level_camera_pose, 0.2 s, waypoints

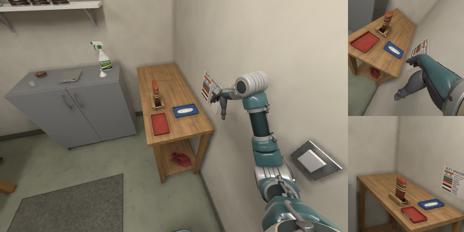R 207 424 460, 0 100 0, -20 0 98, 96, tips 15 -12 123, 21 106 124, 4 106 125, -13 107 122, -28 104 102. Base. Head -12 46. Camera 1549, 0 72 70, 100 0 0
R552606365500600500480500598096t500500500i500500500m500500500r500500500l500500500 B500500500 E500500

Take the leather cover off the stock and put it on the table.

R551606365500600500480500598096 B505509494
